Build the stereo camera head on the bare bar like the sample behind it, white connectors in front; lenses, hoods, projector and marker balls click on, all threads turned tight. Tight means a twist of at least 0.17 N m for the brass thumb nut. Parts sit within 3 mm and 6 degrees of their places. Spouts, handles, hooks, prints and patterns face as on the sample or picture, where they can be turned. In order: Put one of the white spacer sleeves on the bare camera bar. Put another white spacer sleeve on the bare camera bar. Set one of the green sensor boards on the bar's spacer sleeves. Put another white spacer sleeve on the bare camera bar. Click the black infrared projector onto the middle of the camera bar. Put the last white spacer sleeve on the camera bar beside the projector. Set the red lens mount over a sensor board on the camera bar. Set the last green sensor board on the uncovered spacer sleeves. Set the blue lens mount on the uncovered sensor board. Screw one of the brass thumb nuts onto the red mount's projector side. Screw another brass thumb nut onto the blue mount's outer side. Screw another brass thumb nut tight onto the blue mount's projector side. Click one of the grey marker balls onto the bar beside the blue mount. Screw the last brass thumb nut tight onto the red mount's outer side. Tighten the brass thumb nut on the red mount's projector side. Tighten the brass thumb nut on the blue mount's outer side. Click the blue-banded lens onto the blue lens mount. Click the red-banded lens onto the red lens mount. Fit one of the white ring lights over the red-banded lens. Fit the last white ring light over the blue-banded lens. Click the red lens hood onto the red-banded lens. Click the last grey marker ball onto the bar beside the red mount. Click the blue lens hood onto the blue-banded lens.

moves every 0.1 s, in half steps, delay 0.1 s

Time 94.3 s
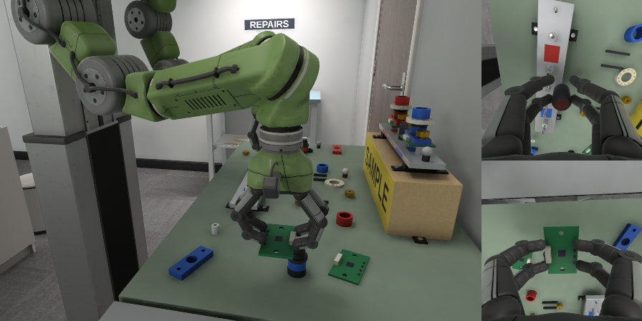C519 R513570361500600500403500524038t518471632i518524629m482529631r482471631e445514397 L514567466501600500599499483022t518519647i518481647m482478647r482522647e448519504

L471528490498512502500m500513496r500487496
L487518497498506502500
Lm500514496r500486496
Lm500514495
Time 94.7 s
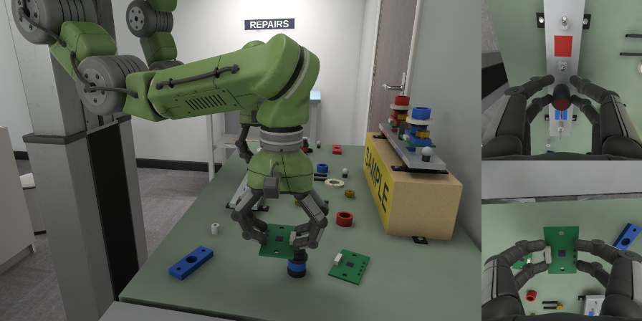C519 R513570361500600500403500524038t518471632i518524629m482529631r482471631e445514397 L510571465500600500597500477022t518519647i518481647m482478647r482522647e446520506

Lm500515495r500485495
hold
Lm500515495r500484495
Lm500516495
Lr500483495
Lm500517494r500483494
Lr500482494
Lm500518494
L498500500
L500502500r500481494
